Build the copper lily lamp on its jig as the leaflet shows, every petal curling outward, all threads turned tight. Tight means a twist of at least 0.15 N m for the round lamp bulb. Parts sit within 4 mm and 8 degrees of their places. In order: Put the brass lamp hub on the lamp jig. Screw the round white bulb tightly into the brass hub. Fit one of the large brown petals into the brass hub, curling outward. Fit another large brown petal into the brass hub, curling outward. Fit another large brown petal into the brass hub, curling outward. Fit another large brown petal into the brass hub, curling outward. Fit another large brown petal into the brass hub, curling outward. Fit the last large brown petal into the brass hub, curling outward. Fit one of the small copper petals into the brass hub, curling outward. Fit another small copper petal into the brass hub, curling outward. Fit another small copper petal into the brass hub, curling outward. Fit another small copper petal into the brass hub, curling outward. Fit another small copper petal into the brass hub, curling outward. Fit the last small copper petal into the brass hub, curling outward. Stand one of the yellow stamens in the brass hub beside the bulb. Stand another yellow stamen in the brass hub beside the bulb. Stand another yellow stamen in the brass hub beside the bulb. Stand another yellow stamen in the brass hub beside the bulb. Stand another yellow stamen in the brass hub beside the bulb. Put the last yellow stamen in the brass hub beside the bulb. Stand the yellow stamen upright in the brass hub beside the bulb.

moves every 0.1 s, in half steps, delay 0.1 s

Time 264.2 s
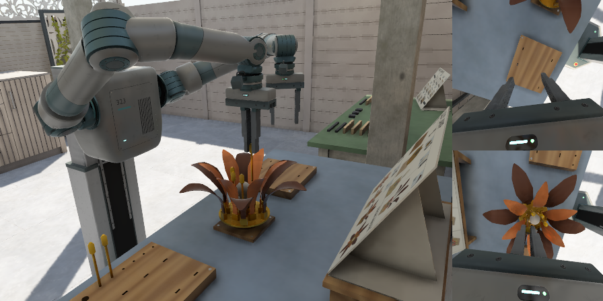C520 R514585471499600500417499556012e442504427 L550585546500600500400500507073e537522630

R496534500
hold
hold
R496500498
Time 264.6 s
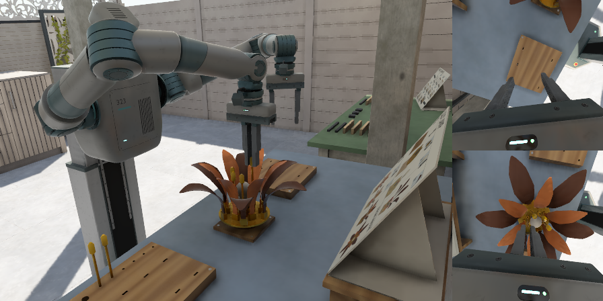C520 R514593471500600500417499556012e444508426 L550585546500600500400500507073e537522631

hold
hold
R497498499
hold
R495498499
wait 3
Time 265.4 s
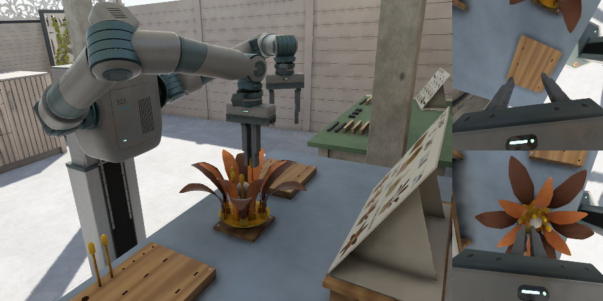C520 R514593471500600500417499556012e443508426 L550585546500600500400500507073e537522631

hold
R497500499
R497504499
R497510499
R497512499
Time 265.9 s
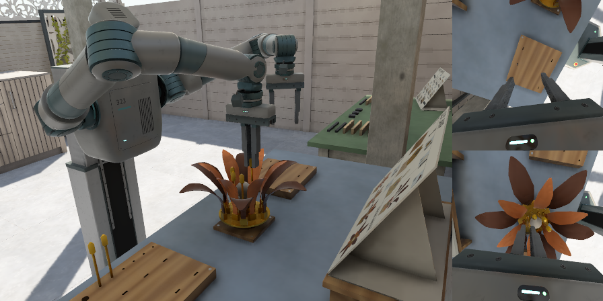C520 R514594471500600500417499556012e443508426 L550585546500600500400500507073e537522631

R497512499
R497512499
R497512499
R497514499
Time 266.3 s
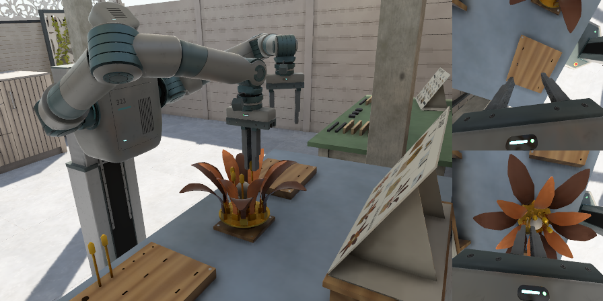C520 R514596471499600500417499556012e444509425 L550585546500600500400500507073e537522631

R497512499
R497512499
R497512499
R497512499
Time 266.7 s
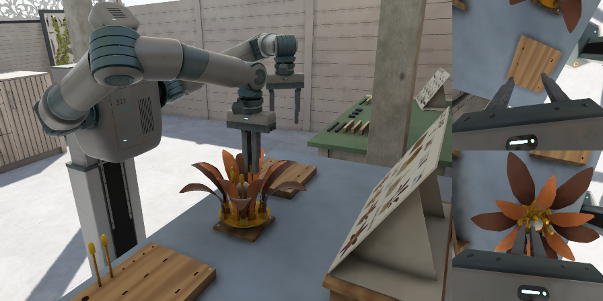C520 R514598471499600500417499556012e444511425 L550585546500600500400500507073e537522631

R497514499
R497514499
R497514499
R497512499
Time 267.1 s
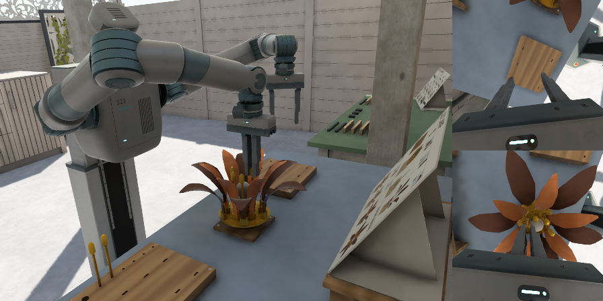C520 R514601471500600500417499556012e445512425 L550585546500600500400500507073e537522631

R497512499
R496510500
R496508500
hold
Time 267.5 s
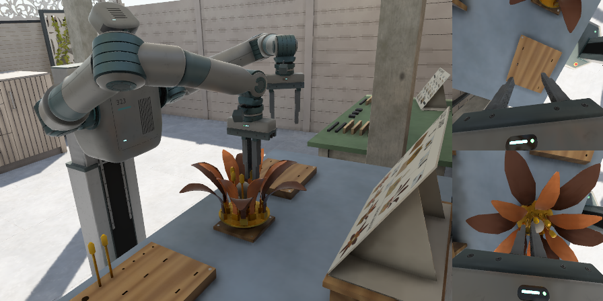C520 R514603471499600500417499556012e446513425 L550585546500600500400500507073e537522631

hold
hold
R497498499500500500514
hold
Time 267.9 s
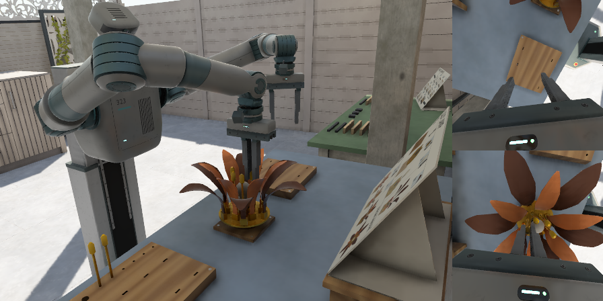C520 R514604471500600500417499556014e446514425 L550585546500600500400500507073e537522631

hold
hold
hold
hold
